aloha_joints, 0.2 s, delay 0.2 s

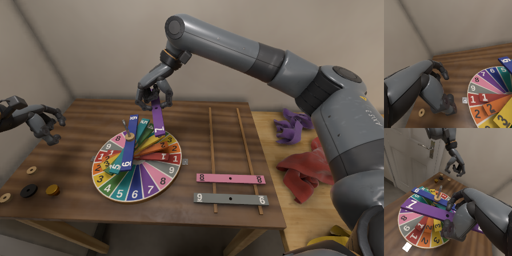R joints 77 48 -56 92 115 -75 -18, 544 1 189, -28 1 -96, 15 99 -3, 12, tips 17 26 108, 25 64 110, 6 45 64, -14 43 56. L joints 90 107 -98 133 71 -40 72, 537 284 157, 1 -31 -95, -98 -18 4, 24, tips 18 -19 108, 26 -74 109, 6 -44 74, -13 -40 66. Torso joints 631. Base. Camera 128 -18 526, 67 -15 -72, -22 -98 0
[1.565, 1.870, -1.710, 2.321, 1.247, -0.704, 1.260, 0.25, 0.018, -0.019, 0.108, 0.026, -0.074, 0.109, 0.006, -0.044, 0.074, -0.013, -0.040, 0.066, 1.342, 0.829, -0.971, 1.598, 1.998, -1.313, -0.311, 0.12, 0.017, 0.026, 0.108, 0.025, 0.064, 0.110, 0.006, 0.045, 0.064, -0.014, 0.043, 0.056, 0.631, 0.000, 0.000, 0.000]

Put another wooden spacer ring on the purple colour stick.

[1.392, 1.920, -1.803, 2.263, 0.858, -0.667, 1.701, 0.24, 0.018, -0.019, 0.108, 0.026, -0.073, 0.109, 0.006, -0.044, 0.074, -0.013, -0.041, 0.066, 1.465, 0.594, -0.976, 1.477, 1.994, -1.358, -0.304, 0.00, 0.018, 0.029, 0.106, 0.025, 0.056, 0.107, 0.006, 0.044, 0.064, -0.013, 0.042, 0.056, 0.632, 0.000, 0.000, 0.000]
